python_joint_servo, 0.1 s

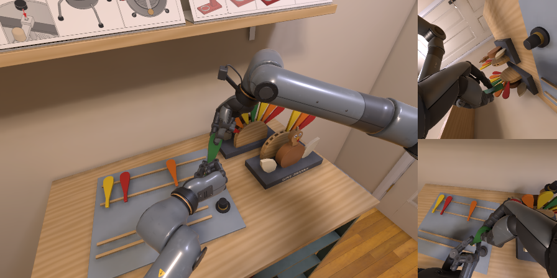R joints 62 50 -46 104 77 -78 81, 602 -35 231, -32 53 -79, 90 -8 -42, 3, tips 17 34 124, 24 53 125, 6 54 124, -13 40 61. L joints 13 40 -40 125 31 -20 -77, 564 1 175, 95 -28 -13, 28 96 0, 1, tips 16 -35 123, 25 -60 125, 6 -45 63, -14 -43 56. Torso joints 713. Camera 195 109 592, 73 -22 -64, -33 -94 -5
right.servo_j([1.077, 0.873, -0.806, 1.808, 1.339, -1.355, 1.405])
right.gripper.move(0.003)
right.move_thumb(0.017, 0.034, 0.124)
right.move_index(0.024, 0.053, 0.125)
right.move_middle(0.006, 0.054, 0.124)
right.move_ring(-0.013, 0.040, 0.061)
left.servo_j([0.229, 0.691, -0.698, 2.178, 0.545, -0.344, -1.351])
left.gripper.move(0.001)
left.move_thumb(0.016, -0.035, 0.123)
left.move_index(0.025, -0.060, 0.125)
left.move_middle(0.006, -0.045, 0.063)
left.move_ring(-0.014, -0.043, 0.056)
torso.move(0.713)

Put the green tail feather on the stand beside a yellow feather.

right.servo_j([1.079, 0.871, -0.806, 1.805, 1.340, -1.357, 1.403])
right.gripper.move(0.000)
right.move_thumb(0.018, 0.047, 0.120)
right.move_index(0.023, 0.044, 0.122)
right.move_middle(0.006, 0.049, 0.122)
right.move_ring(-0.013, 0.041, 0.059)
left.servo_j([0.231, 0.692, -0.698, 2.178, 0.546, -0.343, -1.351])
left.gripper.move(0.002)
left.move_thumb(0.016, -0.033, 0.123)
left.move_index(0.025, -0.061, 0.125)
left.move_ring(-0.013, -0.043, 0.056)
